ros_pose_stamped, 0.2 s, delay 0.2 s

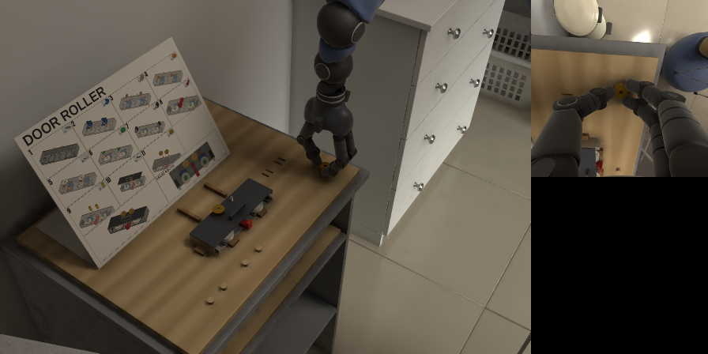R 197 -705 46, 1 0 -100, -29 96 0, 13, tips 0 -19 177, 15 18 178, -15 15 178. Base. Camera 956 56 1023, -44 -57 -69, -79 61 0
pose: {position: {x: 0.1968, y: -0.7051, z: 0.0456}, orientation: {x: -0.147, y: 0.989, z: -0.001, w: 0.003}}
gripper: {position: 0.0129}
thumb: {thumb_x: 0.0000, thumb_y: -0.0189, thumb_z: 0.1765}
index: {index_x: 0.0152, index_y: 0.0180, index_z: 0.1779}
middle: {middle_x: -0.0152, middle_y: 0.0150, middle_z: 0.1778}
base: {forward: 0.0000, left: 0.0000, turn_left: 0.000}

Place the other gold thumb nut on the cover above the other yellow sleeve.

pose: {position: {x: 0.1966, y: -0.7045, z: 0.0661}, orientation: {x: -0.147, y: 0.989, z: 0.000, w: 0.003}}
gripper: {position: 0.0000}
thumb: {thumb_x: 0.0000, thumb_y: -0.0105, thumb_z: 0.1736}
index: {index_x: 0.0152, index_y: 0.0117, index_z: 0.1758}
middle: {middle_x: -0.0152, middle_y: 0.0100, middle_z: 0.1762}
